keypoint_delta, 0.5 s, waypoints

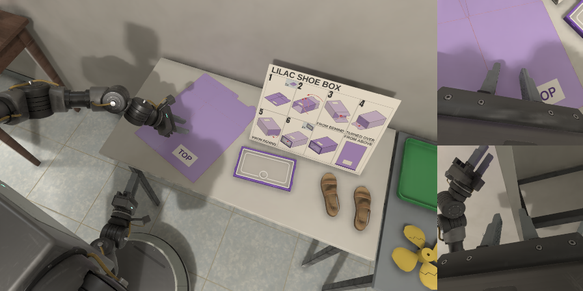R -313 1036 413, 21 0 98, 1 100 0, 32. L -142 987 603, 62 76 19, 30 0 -96, 36. Base. Camera 1798, -1 88 47, 100 1 0

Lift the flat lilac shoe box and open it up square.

R501501499500501501500501501 L511531504498502498499502498 B500500500
